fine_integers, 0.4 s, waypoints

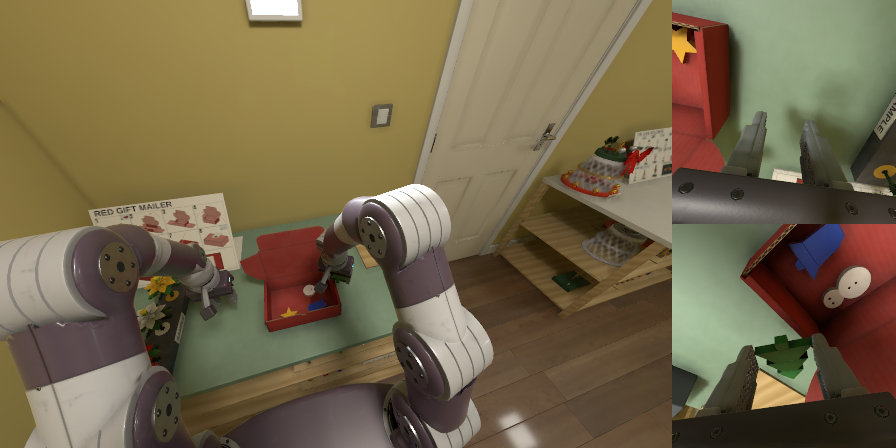R 440 -129 120, 23 -13 -97, 49 87 0, 56. L 433 210 126, 15 -4 -99, -1 100 -4, 36. Base. Camera 24 -20 721, 73 -18 -66, -23 -97 0
43993,-12862,12038,7262,27915,-1013,5644,43326,21024,12623,-191,29889,-655,3613,0,0,0

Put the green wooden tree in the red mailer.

44893,2932,10190,7415,28056,-922,4229,43333,21089,12603,-189,29886,-668,3613,3,9,1
